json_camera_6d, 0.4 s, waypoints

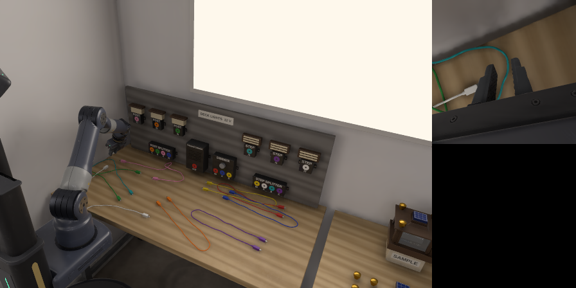R -591 48 1858, -43 63 65, 55 -40 74, 24. Base. Camera 1037, 4 -87 -49
{"arm": {"position": [-0.591, 0.048, 1.858], "rotation": [-0.721, -0.671, 0.174, 0.546, -0.396, 0.738], "gripper": 0.024}, "base": [0.000, 0.000, 0.000]}

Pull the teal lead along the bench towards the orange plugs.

{"arm": {"position": [-0.595, 0.048, 1.860], "rotation": [-0.718, -0.674, 0.173, 0.549, -0.395, 0.736], "gripper": 0.024}, "base": [0.000, 0.000, 0.000]}
